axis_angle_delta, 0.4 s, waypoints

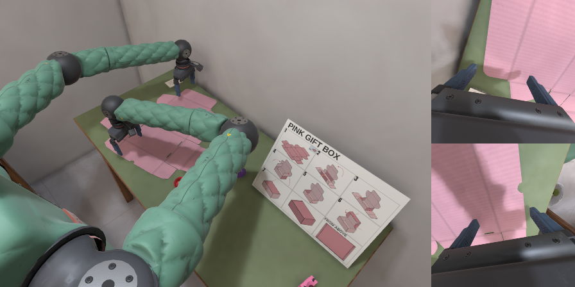R 576 309 51, 4 -1 -100, -100 4 -4, 110. L 999 312 51, -4 -1 -100, -100 3 4, 110. Base. Camera 91 -420 959, 55 34 -76, 51 -86 -2

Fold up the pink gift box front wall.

right position: 0.0 -0.1 -1.3; rotation: 0.65 -0.04 0.76 0.2
left position: -0.2 -0.1 -1.3; rotation: 0.68 0.25 -0.69 0.7
base: 0.0 0.0 0.0
